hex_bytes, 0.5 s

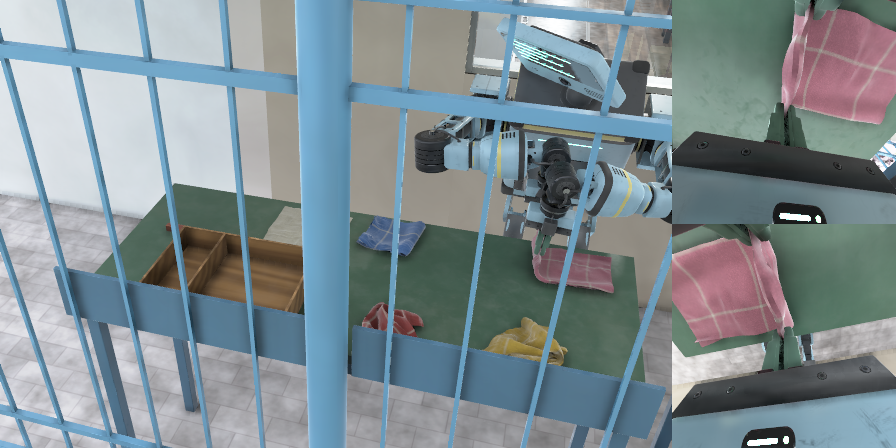R 546 1081 1533, -2 100 -4, -96 -1 27, 3. L 517 1081 1426, -8 100 3, 96 8 -27, 3. Base. Camera 1170, 0 58 82, 100 0 0

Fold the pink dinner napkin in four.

7EC59A7AC7A88037FFFFF820A3B76A8AA7FD803FFF800800800
